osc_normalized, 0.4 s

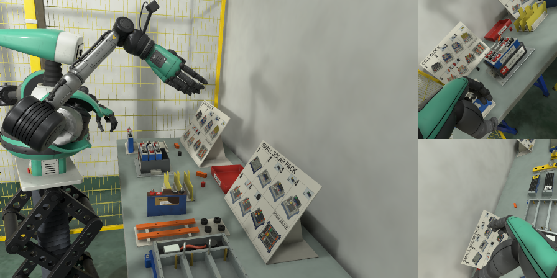R 333 -405 569, 90 24 -36, 8 -91 -41, 96, tips 15 -12 123, 21 106 124, 4 106 125, -13 107 122, -28 104 102. L 314 403 154, 7 -4 -100, -84 54 -8, 33, tips 15 -23 124, 23 -71 126, 6 -71 125, -10 -40 66, -21 -40 59. Base. Camera -162 -1240 700, 53 78 -33, 84 -54 7

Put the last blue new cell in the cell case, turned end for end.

[0.000, 0.000, 0.000, 0.000, 0.000, 0.000, -1.00, 0.000, 0.000, 0.000, 0.000, 0.000, 0.000, 0.000, 0.000, 0.000, 0.000, 0.000, 0.000, 0.000, 0.000, 0.000, -0.142, 0.211, -0.038, -0.005, -0.003, 0.695, 0.31, 0.000, 0.000, 0.000, 0.000, 0.000, 0.000, 0.000, 0.000, 0.000, 0.000, 0.000, 0.000, 0.000, 0.000, 0.000, 0.000, 0.000, 0.000]
